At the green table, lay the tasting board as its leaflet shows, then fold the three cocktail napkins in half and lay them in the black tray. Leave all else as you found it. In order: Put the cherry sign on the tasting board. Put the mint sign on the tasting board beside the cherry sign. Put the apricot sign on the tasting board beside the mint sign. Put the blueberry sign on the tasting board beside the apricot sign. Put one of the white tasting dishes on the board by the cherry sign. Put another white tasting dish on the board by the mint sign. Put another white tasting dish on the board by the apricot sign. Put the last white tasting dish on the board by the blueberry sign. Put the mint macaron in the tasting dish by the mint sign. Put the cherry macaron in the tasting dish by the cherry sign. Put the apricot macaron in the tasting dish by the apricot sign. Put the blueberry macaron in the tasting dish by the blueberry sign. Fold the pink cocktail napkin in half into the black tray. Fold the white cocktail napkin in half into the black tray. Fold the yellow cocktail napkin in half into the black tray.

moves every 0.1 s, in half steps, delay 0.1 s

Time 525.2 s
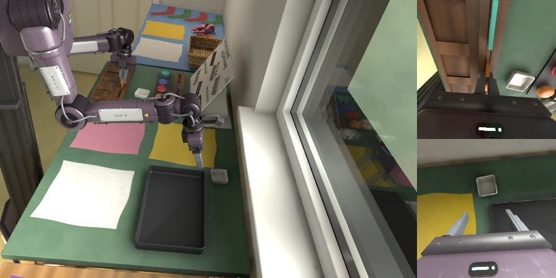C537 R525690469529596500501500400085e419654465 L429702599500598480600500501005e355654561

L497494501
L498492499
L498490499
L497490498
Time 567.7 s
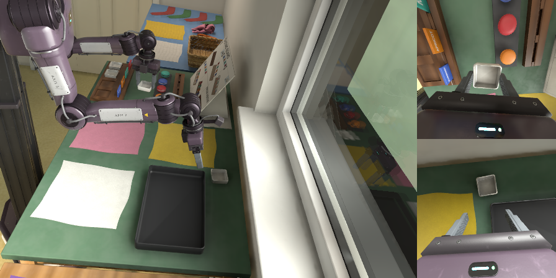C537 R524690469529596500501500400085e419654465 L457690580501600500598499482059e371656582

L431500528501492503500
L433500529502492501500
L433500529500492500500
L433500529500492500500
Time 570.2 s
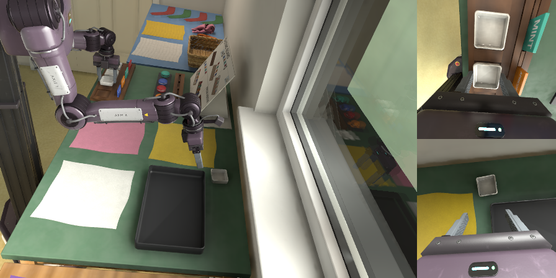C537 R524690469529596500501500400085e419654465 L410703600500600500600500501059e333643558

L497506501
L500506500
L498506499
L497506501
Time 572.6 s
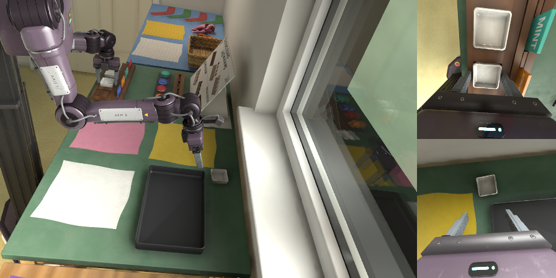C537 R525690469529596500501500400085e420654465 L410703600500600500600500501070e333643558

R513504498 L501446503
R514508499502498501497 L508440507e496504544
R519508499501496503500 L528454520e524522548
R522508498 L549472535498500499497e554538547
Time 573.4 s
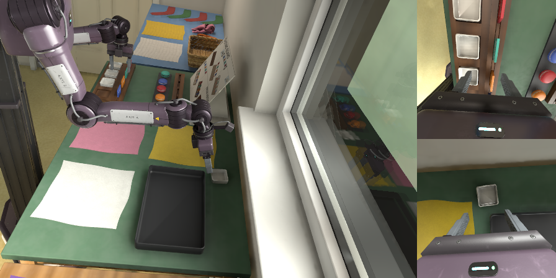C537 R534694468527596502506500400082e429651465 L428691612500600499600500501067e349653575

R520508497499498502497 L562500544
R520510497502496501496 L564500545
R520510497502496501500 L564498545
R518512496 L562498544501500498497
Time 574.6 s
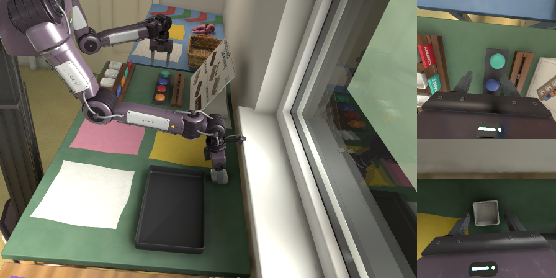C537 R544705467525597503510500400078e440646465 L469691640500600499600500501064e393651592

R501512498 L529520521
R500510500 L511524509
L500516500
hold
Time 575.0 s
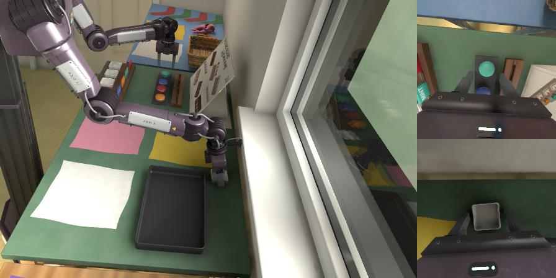C537 R545708467525597503510500400078e441645465 L475696644500600499600500501061e400648594

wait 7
L498498499
hold
hold
R498498499500500500496
hold
hold
hold
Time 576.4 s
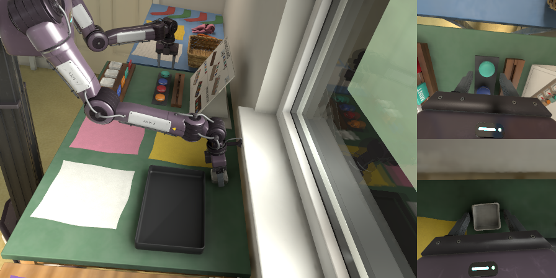C537 R545708467525597503510500400078e441645464 L475696644501600500600499501061e400648594

hold
R498498499500500500496
hold
R496498500500500500496
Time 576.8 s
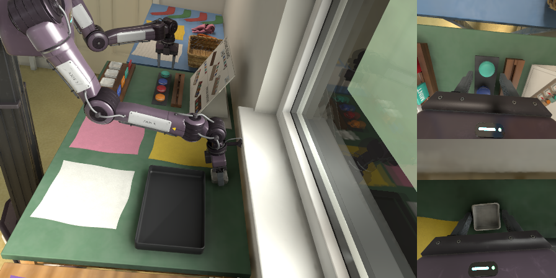C537 R545708467525597503510500400070e441645464 L474696644501600500600499501061e400648594

hold
R497498501500500500496
hold
R498498499500500500496 L498498499
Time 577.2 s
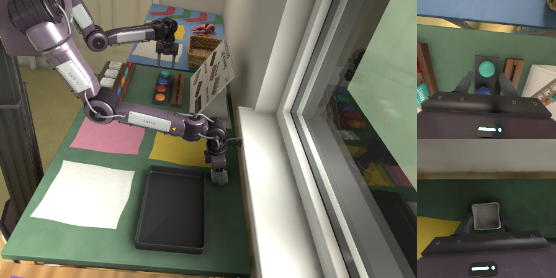C537 R545708468525597503510500400062e441645464 L474696644501600500600499501061e400648594

hold
R498498499500500500496
hold
R498498499501500498496
hold
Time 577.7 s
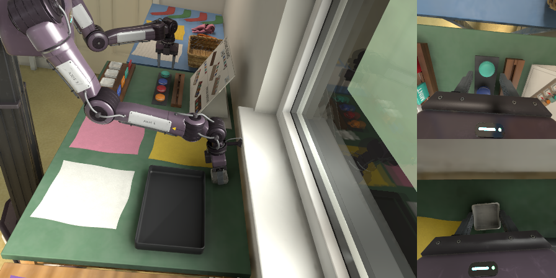C537 R545708467525597503510500400059e441645464 L475696644501600500600499501061e400648594

R497500501500500500500
hold
hold
R494478499
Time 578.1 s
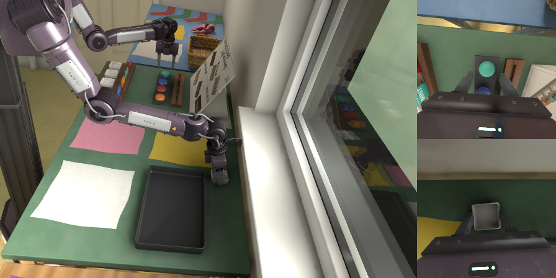C537 R545708467525597503510500400059e441645464 L475696644501600500600499501061e400648594

R488456500
R482440504500498500500
R473440512500494500500
R458456525500482500500
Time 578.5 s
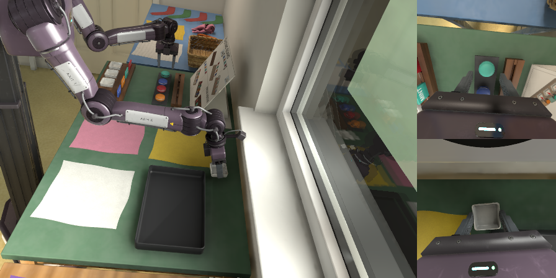C537 R541697469525597503512500401059e437647465 L475696644501600500600499501061e400648594

R444474537500472500500
R434484543500466500500
R429486547500466500500
R428488551500468500500
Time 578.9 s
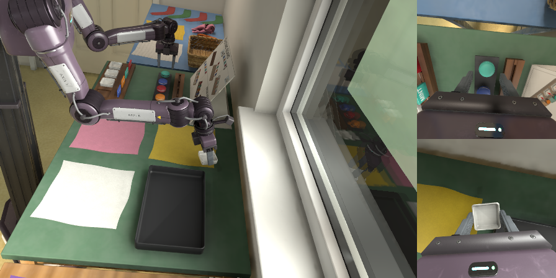C537 R530693476524597508532500405059e428651469 L475696644500600500600500501061e400648594

R426490554501472503500
R427494555501472503500
R431496557500472500500
R431498557500474500500
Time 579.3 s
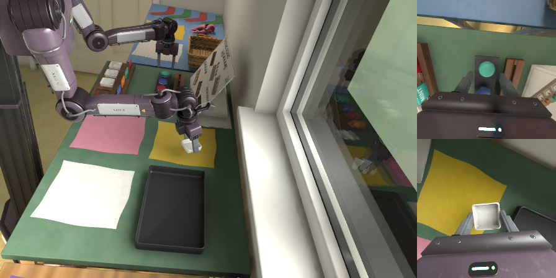C537 R514691488521597513552500414059e416654475 L474696644501600500600499501061e400648594

R430498559502478501500
R430498559502480501500
R431500557500480500500
R433500558500480500500
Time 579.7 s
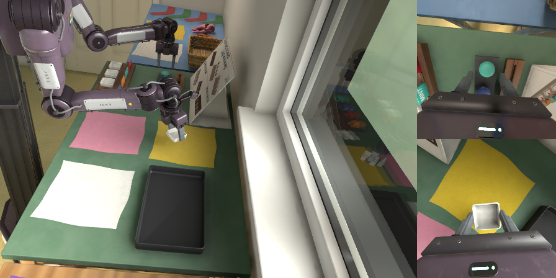C537 R499691501519597516565500424059e403655477 L474696644501600500600499501061e400648594

R433500558502480501500
R430498559502480501500
R430498559500480500500
R431500557500480500500
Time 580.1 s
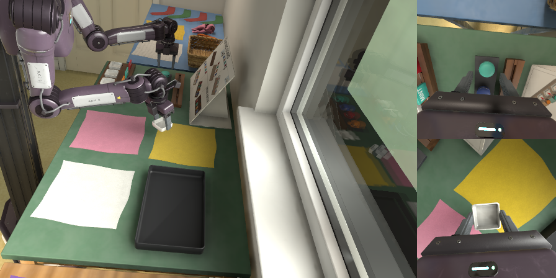C537 R482691516516597519577500436059e392655474 L474696645501600500600499501061e400648594

R431500557502482501500
R433498558502482501500
R431500557500480500500
R431500557500480500500
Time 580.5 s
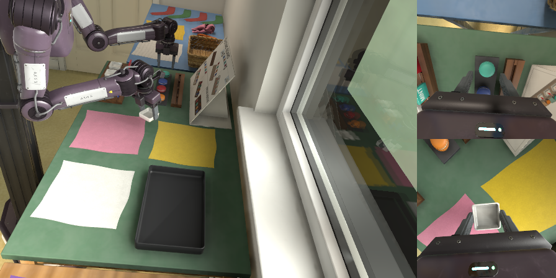C537 R469691528513597521585500447059e388655470 L474696644501600500600499501061e400648594

R432498556502480501500
R431498557502480501500
R431500557502480501500
R431500557500480500500
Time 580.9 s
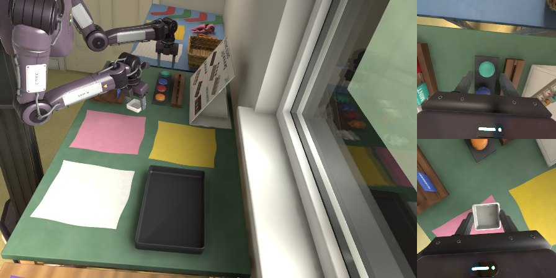C537 R454691541510597523592500460059e388655465 L474696644501600500600499501061e400648594

R431498557500482500500
R431498557500482500500
R431498557502480501500
R431498557502480501500
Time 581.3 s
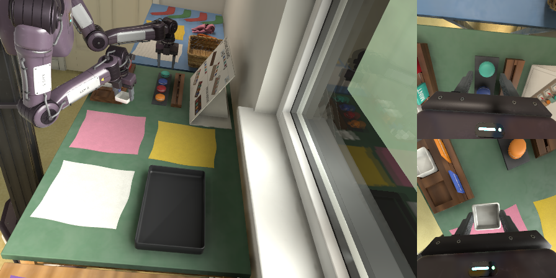C537 R439691554507597524597499474059e393656463 L474696644501600500600499501061e400648594

R431498557502480501500
R431498557500480500500
R432498556500480500500
R433500554502478501500
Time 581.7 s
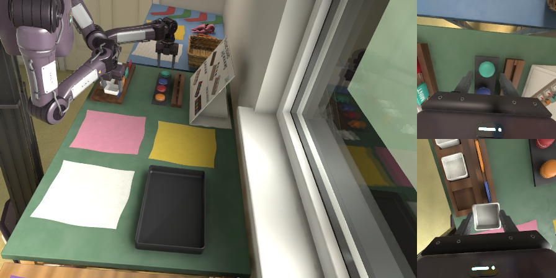C537 R424691567503597524599499489059e397656468 L474696645501600500600499501061e400648594

R437504550501478503500
R452522537502486501500
R467542525
R485546510500500500500
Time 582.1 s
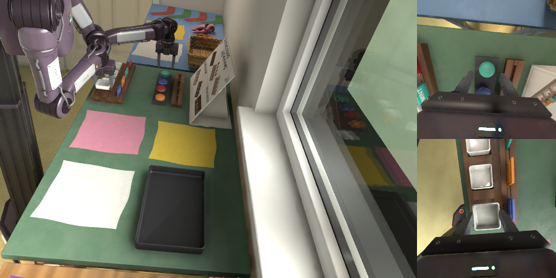C537 R412695577500597525600500501059e399656476 L474696645501600500600499501061e400648594

R496536500
R499520497
hold
hold
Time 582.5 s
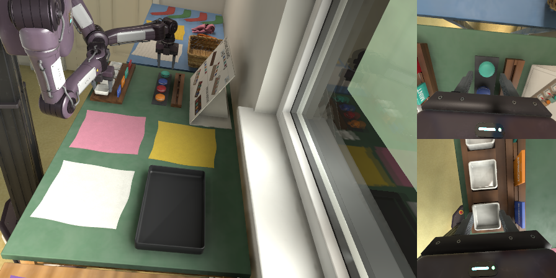C537 R411702578500597525600500501059e403656476 L474696645501600500600499501061e400648594

hold
hold
R499500497
R500500496
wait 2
R498498499
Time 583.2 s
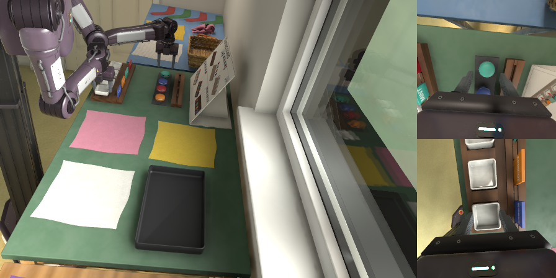C537 R411702578499597525600500501059e403656475 L474696644501600500600499501061e400648594

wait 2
R498500499
R498504499
R498506499
R498506499
R499504497
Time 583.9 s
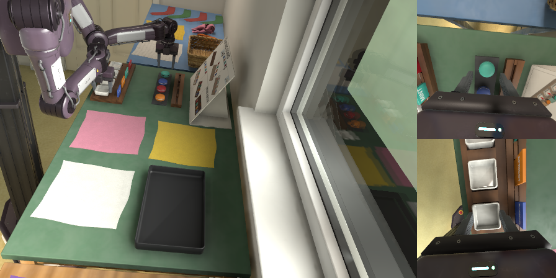C537 R411703578500597525600500501059e403656476 L474696644501600500600499501061e400648594

R499504497
R499506497
R499506497
R499504497
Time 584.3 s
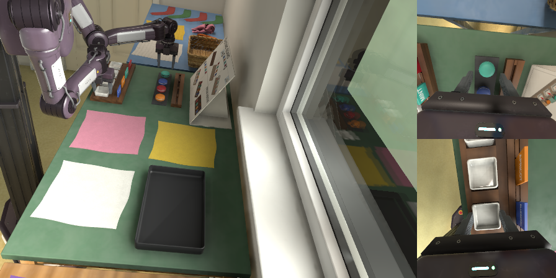C537 R411704578499597525600500501059e404656475 L474696644501600500600499501061e400648594

R498502499
hold
hold
R498500499500500500511
hold
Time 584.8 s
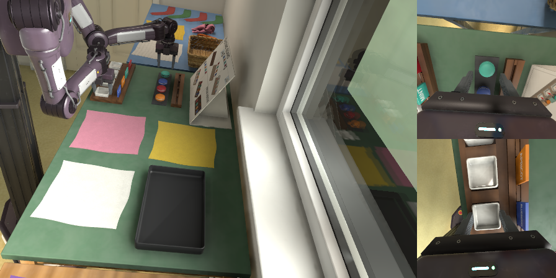C537 R411705578500597525600500501059e404656475 L474696644501600500600499501061e400648594

hold
hold
hold
R499498497
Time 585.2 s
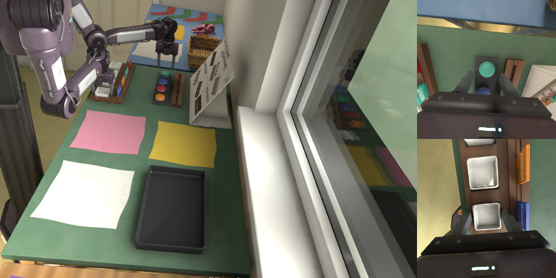C537 R411705578500597524600500501070e404656475 L474696645501600500600499501061e400648594

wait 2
R498478495 L499500497
R499456490 L499502497
R502442480 L498504496
R504440468 L497504498
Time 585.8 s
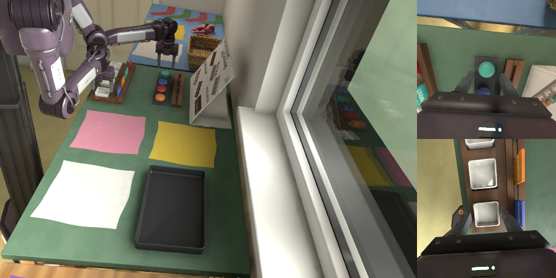C537 R411700577500597525600500501070e402656475 L475696644500600500600500501061e400648594

R512458442497500501500 L498506499
R518482427493500501500 L499506497
R513496448 L500504496
Re504500484
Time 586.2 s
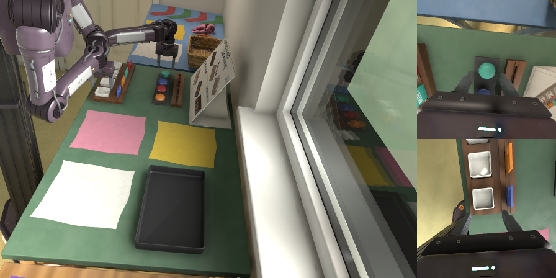C537 R413691567499597523600501501070e395656469 L474698644501600500600499501061e400648593

R499500497
Re516502493
hold
Re515500497
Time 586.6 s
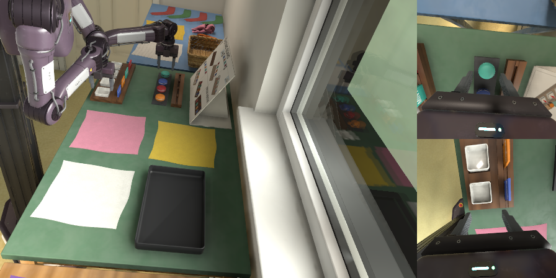C537 R414691565499598522600501501070e396656466 L475698644501600499600499501061e401648593

hold
R499500497498500499497e517500503
R505500475e515502486 L498500499
R515500437496500500496e502500455 L498504499
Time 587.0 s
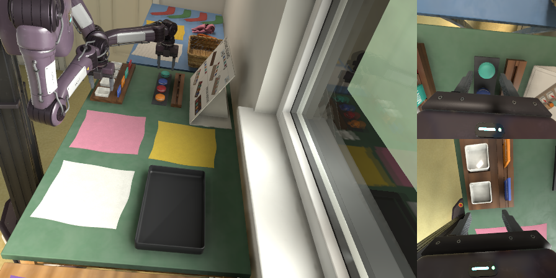C537 R414691564499598521600501501070e399656465 L475698644501600500600499501061e400648593

R521500413494500499500e491496440 L499506497
R524498408491500500500e485492437 L498506495
R523500410491500500500e483490440 L499508497
R522500412493500501500e481486441 L498510499
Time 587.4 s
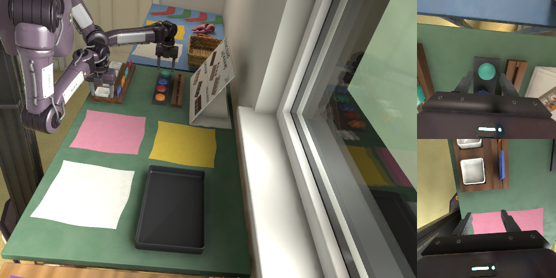C537 R419691548499599517600500501066e398656453 L475700644500600500600500501061e401648593

R522500412491500500500e475484442 L498508499
R523500410491500500497e470480447 L499506497
R523500410491500500500 L499506497
R523500410491500500495 L499506497
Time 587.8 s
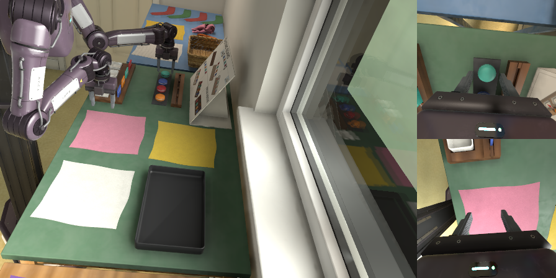C537 R424691529499599511600501501066e392652440 L475702644500600499600500501061e401648592

R523500410491500500500 L498508499
R525500411492500498500 L498508499
R522500416492500498500 L498508499
R521500422493500501500 L499506497
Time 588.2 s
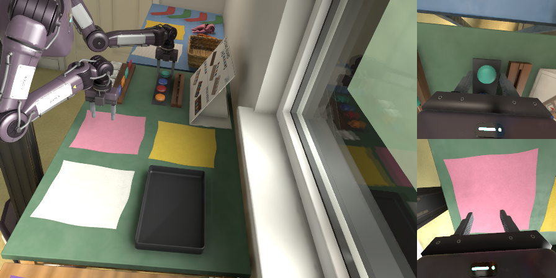C537 R430691509499600505600500501061e383646430 L475704644500600500600500501061e401648592

R516500435493500501500 L501504498
R511500451 L500504500
R508500470
R502500488
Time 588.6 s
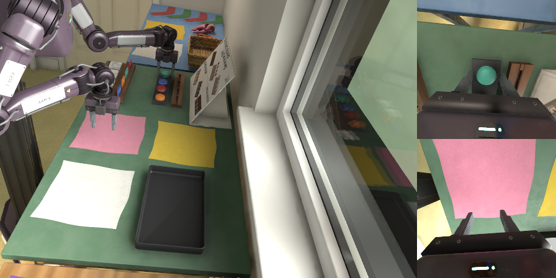C537 R434691495499600501600501502061e375641428 L475706644501600500600499501061e401648592

R499500497498500499500
hold
L498498499502500501497
hold
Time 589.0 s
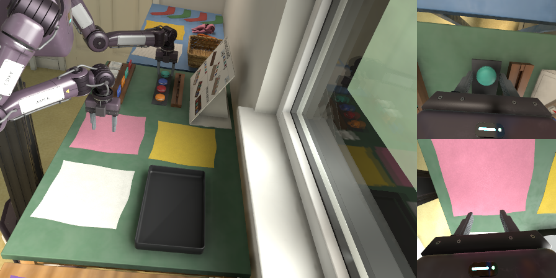C537 R434691494499600500600501502061e374641427 L475706644500600500600500501061e401648592

R498498499
hold
L498498499500500500497
hold
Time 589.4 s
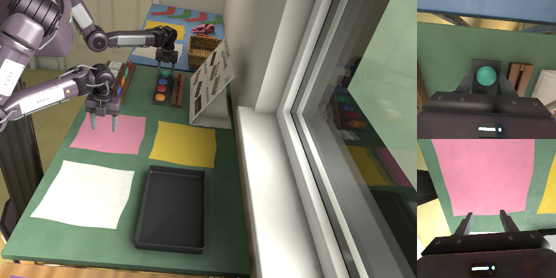C537 R434691494499600500600501502061e374641427 L475706644500600500600500501055e401648592

L498498499500500500497
hold
L498498499500500500497
hold
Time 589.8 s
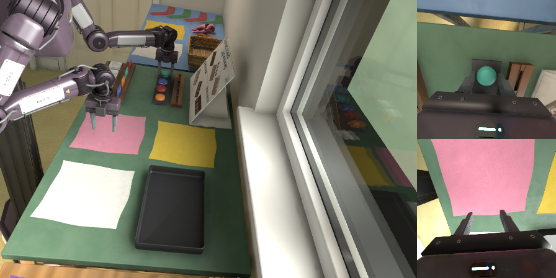C537 R434691494499600500600501502061e374641427 L475706644500600500600500501052e401648592

L498498499500500500497
hold
L499498497500500500497
hold
